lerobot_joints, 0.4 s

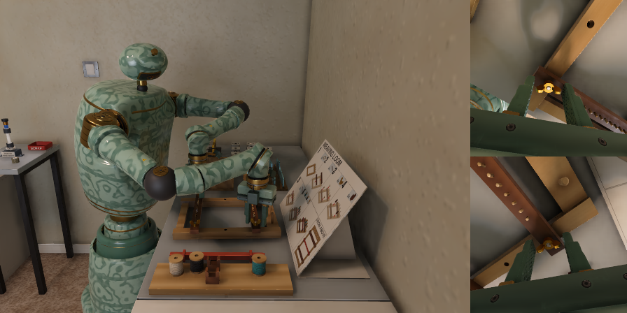R joints 85 29 -69 80 113 -121 4, 598 -183 59, 0 0 -100, 99 -10 0, 41. L joints 103 5 -100 116 115 -99 0, 350 -32 59, 1 1 -100, 63 -78 0, 41. Torso joints 207. Base. Camera 797 -1134 602, -26 91 -32, 96 27 1
{"right_j1.pos": 84.8, "right_j2.pos": 29.4, "right_j3.pos": -68.8, "right_j4.pos": 80.5, "right_j5.pos": 113.0, "right_j6.pos": -121.3, "right_j7.pos": 4.1, "right_grip.pos": 37, "left_j1.pos": 103.3, "left_j2.pos": 5.4, "left_j3.pos": -99.9, "left_j4.pos": 116.0, "left_j5.pos": 114.5, "left_j6.pos": -98.6, "left_j7.pos": 0.1, "left_grip.pos": 37, "t1.pos": 206.8, "forward.pos": 0.0, "left.pos": 0.0, "turn_left.pos": 0.0}

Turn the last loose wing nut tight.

{"right_j1.pos": 79.7, "right_j2.pos": 27.3, "right_j3.pos": -60.3, "right_j4.pos": 80.6, "right_j5.pos": 111.1, "right_j6.pos": -128.7, "right_j7.pos": -48.3, "right_grip.pos": 37, "left_j1.pos": 110.6, "left_j2.pos": 3.8, "left_j3.pos": -105.7, "left_j4.pos": 115.7, "left_j5.pos": 114.7, "left_j6.pos": -88.0, "left_j7.pos": 50.7, "left_grip.pos": 37, "t1.pos": 207.4, "forward.pos": 0.0, "left.pos": 0.1, "turn_left.pos": 0.0}
